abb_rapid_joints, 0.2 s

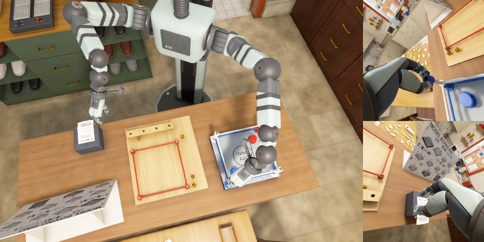R joints 129 34 60 103 61 5 -22, 562 -168 194, 0 0 -100, 100 -1 0, 18, tips 12 18 104, 13 61 105, 5 36 62, -8 34 55. L joints 131 43 8 62 1 -45 -63, 607 437 166, -1 -1 -100, -89 46 0, 14, tips 12 -25 104, 20 -52 105, 6 -53 105, -9 -36 48. Torso joints 756. Base. Camera 837 313 1137, -37 -15 -92, -36 93 -1
T_ROB_R: MoveAbsJ [129.3,33.5,59.9,102.6,61.4,4.6,-22.1], vmax, fine, tool0;
T_ROB_R: g_MoveTo 18.3;
T_ROB_R: Set_thumb [12.5,17.6,104.3];
T_ROB_R: Set_index [12.7,60.9,105.4];
T_ROB_R: Set_middle [5.1,35.9,61.9];
T_ROB_R: Set_ring [-8.3,34.1,55.2];
T_ROB_L: MoveAbsJ [131.2,42.5,8.4,61.7,0.8,-45.0,-63.0], vmax, fine, tool0;
T_ROB_L: g_MoveTo 14.3;
T_ROB_L: Set_thumb [12.4,-25.4,104.2];
T_ROB_L: Set_index [20.0,-51.8,105.4];
T_ROB_L: Set_middle [5.7,-52.8,104.5];
T_ROB_L: Set_ring [-9.0,-35.5,47.6];
Set_torso [755.8];
Set_base [0.0,0.0,0.0];

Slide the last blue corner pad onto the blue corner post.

T_ROB_R: g_MoveTo 18.8;
T_ROB_R: Set_thumb [12.6,17.4,104.3];
T_ROB_R: Set_index [12.7,60.7,105.4];
T_ROB_R: Set_middle [5.0,36.0,62.2];
T_ROB_R: Set_ring [-8.3,33.5,54.5];
T_ROB_L: MoveAbsJ [130.3,42.9,8.5,62.0,0.3,-44.2,-63.0], vmax, fine, tool0;
T_ROB_L: g_MoveTo 0.0;
T_ROB_L: Set_thumb [13.3,-32.2,102.5];
T_ROB_L: Set_index [19.2,-47.6,104.2];
T_ROB_L: Set_middle [5.6,-49.8,103.5];
T_ROB_L: Set_ring [-9.1,-35.5,47.5];
